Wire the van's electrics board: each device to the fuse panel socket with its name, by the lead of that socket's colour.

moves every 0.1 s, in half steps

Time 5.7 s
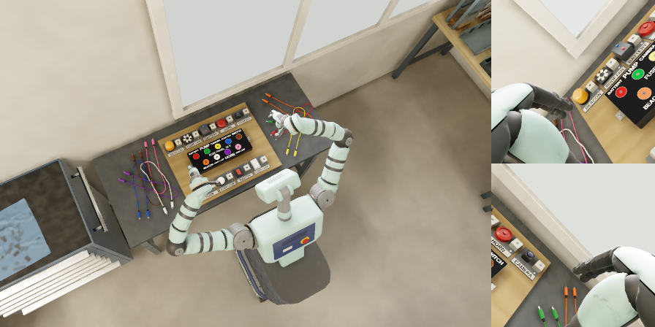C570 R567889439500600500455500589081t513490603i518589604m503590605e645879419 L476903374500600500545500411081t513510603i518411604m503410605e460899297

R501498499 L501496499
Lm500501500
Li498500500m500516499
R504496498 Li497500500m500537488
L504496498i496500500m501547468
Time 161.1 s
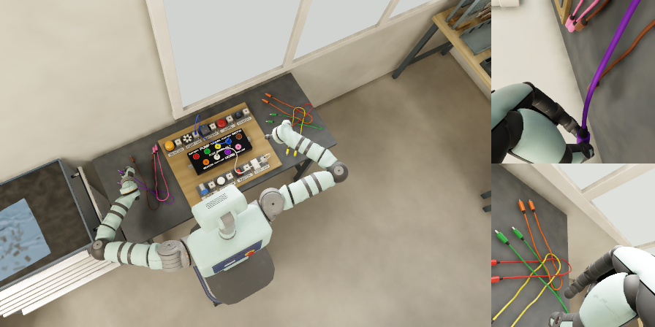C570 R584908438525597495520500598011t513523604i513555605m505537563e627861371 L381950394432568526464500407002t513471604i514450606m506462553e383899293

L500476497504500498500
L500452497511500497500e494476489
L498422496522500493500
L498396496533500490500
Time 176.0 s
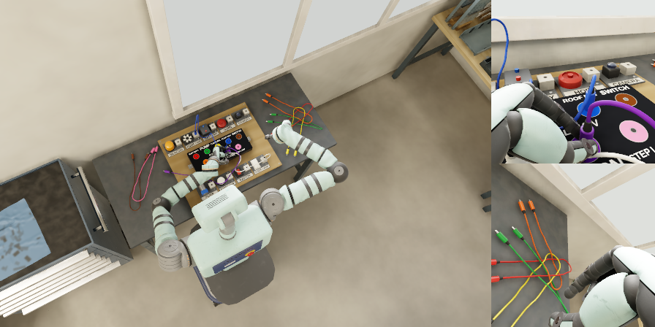C570 R584908438525597495520500598011t513523604i513556605m505537563e627861371 L511953428566568532545499411001t518471604i514452605m506462553e436924344

L503498497
L504494498
L504492498
hold
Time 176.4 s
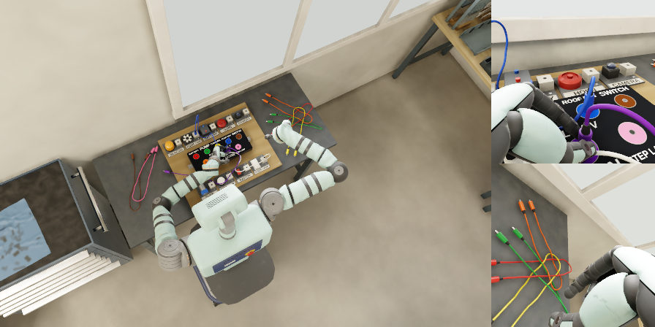C570 R584908438525597494520500598011t513523604i513555605m505537563e627861371 L511952428565569531545498411001t515471604i513452605m506462553e436924345

hold
hold
Lt500480492i504520491m500500501
Lt499490496i502509496m500500503
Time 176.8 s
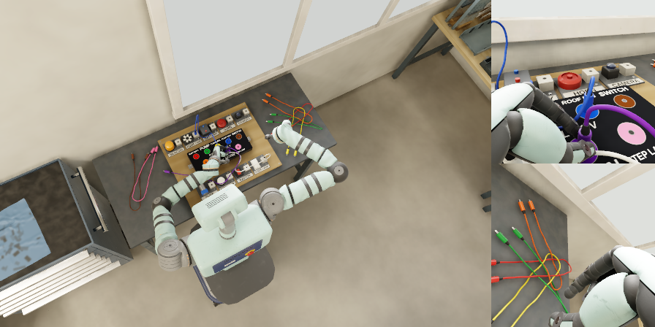C570 R584908438525597495520500598011t513523604i513556605m505537563e627861371 L511952428565569531545498411001t515471604i513451605m506462553e437924345

Lt498502500i500498500m499501507
L500496497t498506500i499494500m499501508
Lt498507500i499494500m500501507
Li500494500m500500505
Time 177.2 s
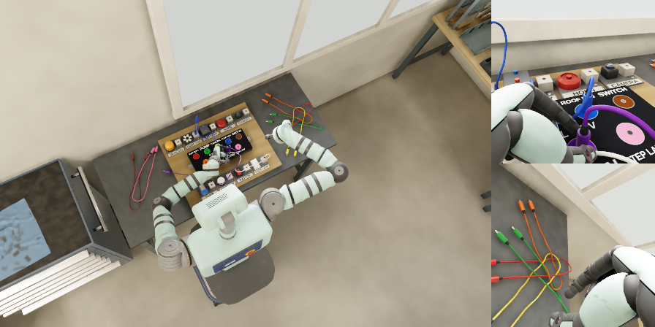C570 R584908438525597495520500598011t513523604i513556605m505537563e627861371 L512951428566569531545498411008t513475604i513446605m505464561e437924345

Lt500502500i500497500m500500502
Li500499500
L494488495i500501500
L485474489
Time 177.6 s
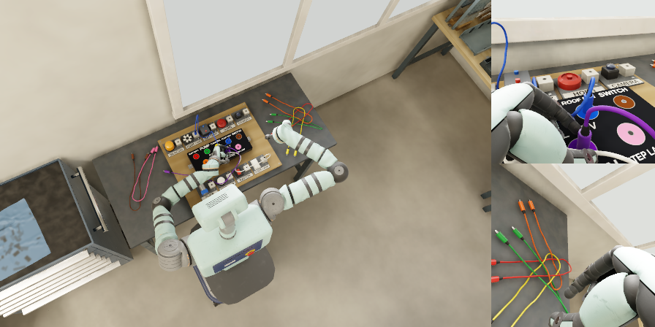C570 R584908438525597494520500598011t513523604i513555605m505537563e627861371 L511951428565569531545498411011t513477604i513444605m505464563e436924345

L480450487499500501500e473476506
L477424487497502503500e468458514
L467414486494508513500
L448424480487514529500
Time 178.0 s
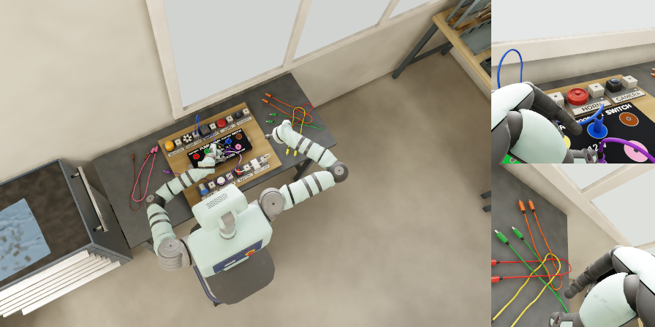C570 R584908438525597495520500598011t513523604i513556605m505537563e627861371 L505937425563573528543498410011t513477604i513444605m505464563e429916347

L428442472483520539500
L413464467484522545500
L406482463484522548500
L405490462485522549500
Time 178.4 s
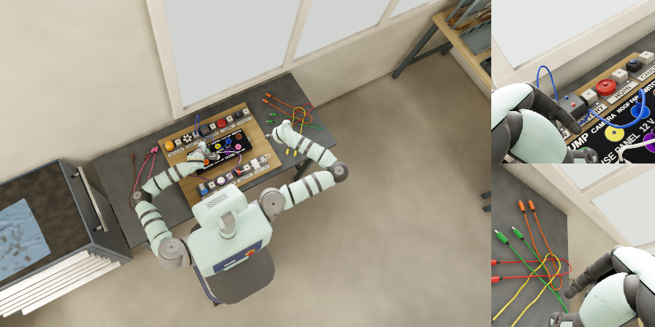C570 R584908438525597494520500598011t513523604i513556605m505537563e627861371 L487929418539591511529499404011t513477604i513444605m505464563e416900347

L405494462485522549500
L403496464488522549500
L405498462490522550500
L405500462493522550500
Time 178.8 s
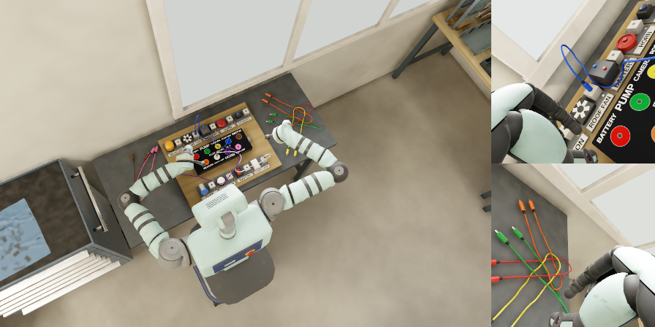C570 R584908438525597494520500598011t513523604i513556605m505537563e627861371 L465929410504600500513500401011t513477604i513444605m505464563e406890342

L406504461494522551500
L406516461497522551500
L416536464500522551500
L432562468501522550500e482520473
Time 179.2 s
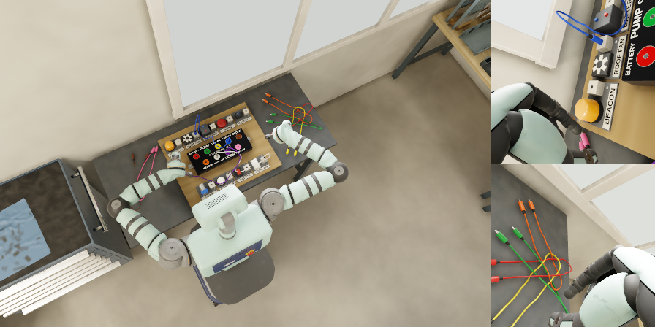C570 R584908438525597495520500598011t513523604i513555605m505537563e627861371 L446932404471596501498500400011t513477604i513444605m505464563e398887333

L452576475502518545500
L475580486505514537500
L493570493504510525500
L498550496502506513500
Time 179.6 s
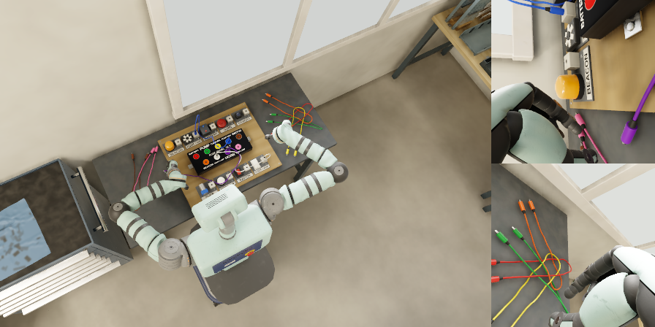C570 R584908438525597494520500598011t513523604i513555605m505537563e627861371 L436950400442581509485500401011t513477604i513444605m505464563e398896331

L500526497
L500508497
L500500497500500500500
hold
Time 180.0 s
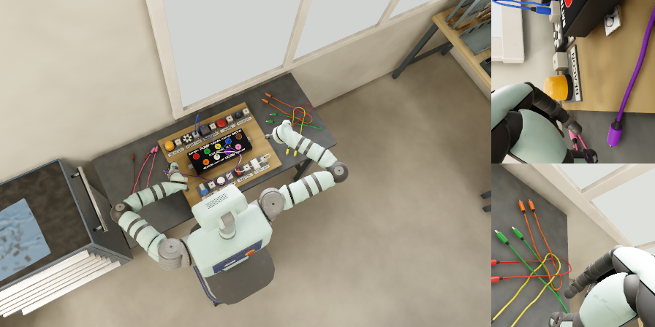C570 R584908438525597495520500598011t513523604i513555605m505537563e627861371 L436954400441580510484500401011t513477604i513444605m505464563e399899331

L500496497
L499502499500502500500
L497512500500504500500
L496524502500506500500
L497536503501510499500
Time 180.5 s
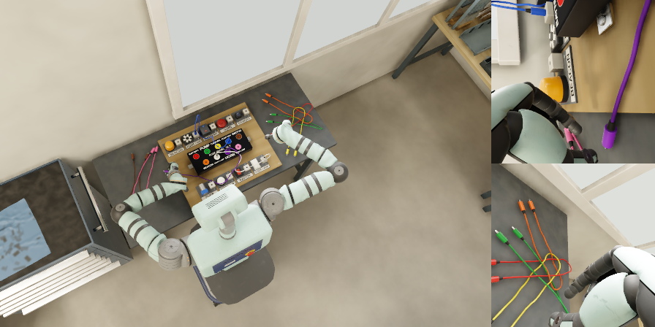C570 R584908438525597495520500598011t513523604i513556605m505537563e627861371 L436957401441580511481500402011t513477604i513444605m505464563e399900331

L500538500501508499500e503512497
L499528499
L500516497
L500508497
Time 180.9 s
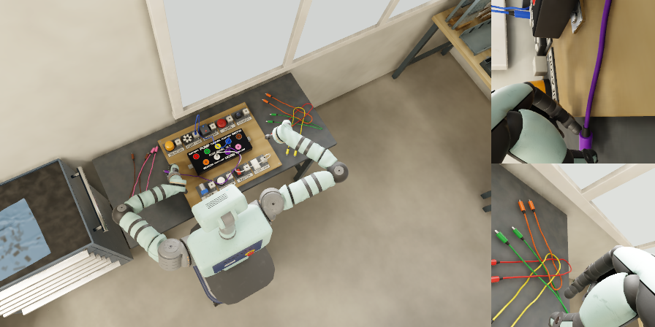C570 R584908438525597495520500598011t513523604i513555605m505537563e627861371 L436964401442580514477500403011t513477604i513444605m505464563e400903330

hold
hold
hold
L500498497t500496500i500504500
hold
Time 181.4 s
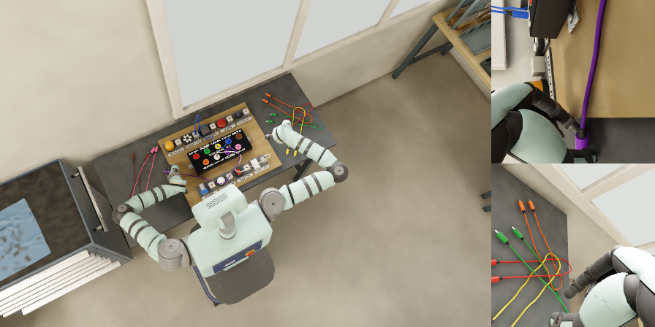C570 R584908438525597495520500598011t513523604i513556605m505537563e627861371 L436965401442580514477500403008t513476604i513446605m505464563e400903330

Lt500496500i500504500
Lt499496500i500505500
hold
Lt500498500
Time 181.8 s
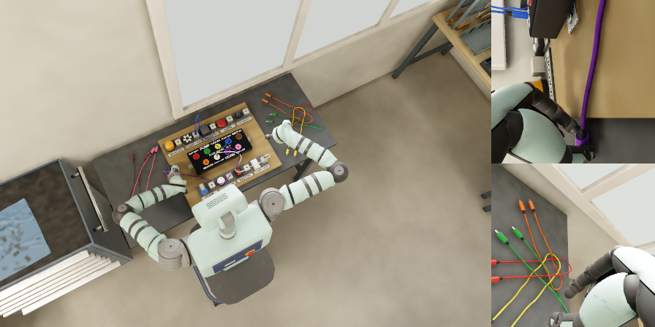C570 R584908438525597495520500598011t513523604i513555605m505537563e627861371 L436965401442580514477500403003t512473605i513450606m505464563e400903330

Lt501493498i501508497m500500499
Lt502484494i503516493m500500497
Lt503478491i504521490
Lm500500497
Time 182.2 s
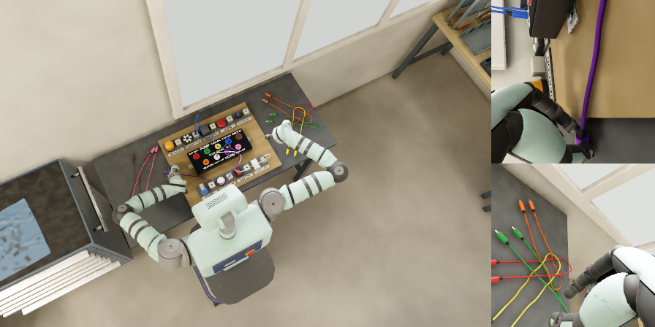C570 R584908438525597494520500598011t513523604i513555605m505537563e627861371 L436965401442580514477500403001t513471604i514452605m505464560e400903330

L499494499m500500497
L499486499t503479491
L500476497m500500497
L500466497
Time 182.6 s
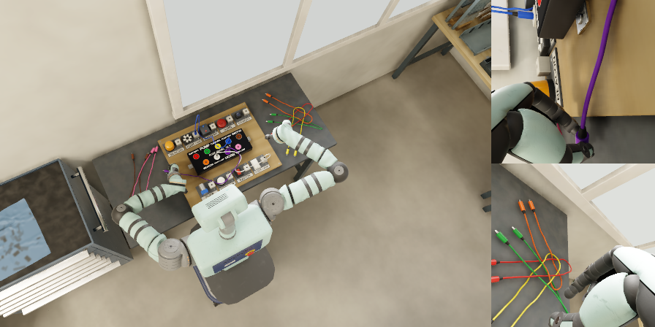C570 R584908438525597494520500598011t513523604i513556605m505537563e627861371 L436961401442580514477500403001t513471604i514452605m505463557e399902330

L500458497
L500450497m500500498
L499450499
L500460497e494474503
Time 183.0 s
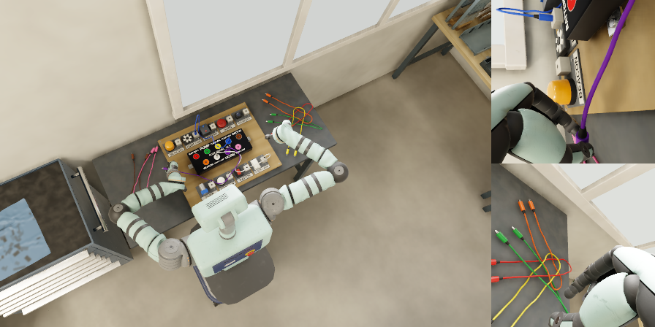C570 R584908438525597494520500598011t513523604i513555605m505537563e627861371 L436952401442580514477500403001t513471604i514452605m505463555e397897330

L500474497m500499498e496480504
hold
L499494499
hold
